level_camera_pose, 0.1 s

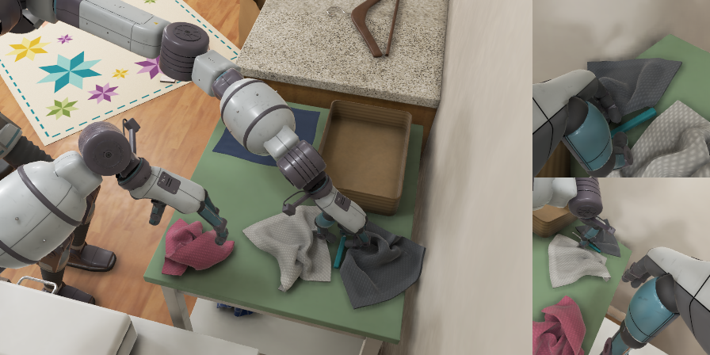R -166 871 619, 0 100 0, 97 0 -23, 119, tips 21 -14 152, 30 130 154, 6 130 155. L 173 1065 704, -1 100 0, -95 -1 30, 8, tips 24 -38 132, 26 -79 134, 9 -54 90. Camera 1079, 0 76 65, 100 1 0
R458718405500600500597500477119t500500500i500500500m500500500 L543766426499600500405499530008t500500500i500500500m500500500

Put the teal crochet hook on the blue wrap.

L543766425499600500405499530009t500502501i500499501m500500502
